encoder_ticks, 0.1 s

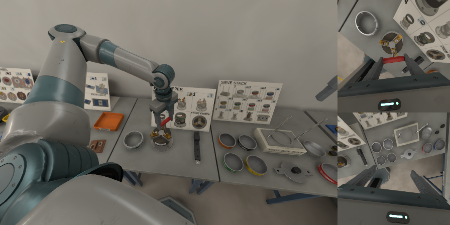R joints 129 45 -108 94 -62 98 -133, 582 -295 474, 0 0 -100, 0 -100 0, 128. L joints 111 51 -114 135 94 -76 156, 435 237 223, 0 0 -100, 97 -25 0, 74. Torso joints 776. Base. Camera 125 39 682, 60 34 -72, 49 -87 0
3517,2555,819,3116,1338,3166,534,128,3311,2633,752,3589,3115,1188,3826,74,776,0,0,2048

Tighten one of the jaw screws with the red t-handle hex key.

3515,2553,818,3113,1338,3166,533,128,3304,2633,746,3587,3106,1194,3535,64,776,0,0,2048
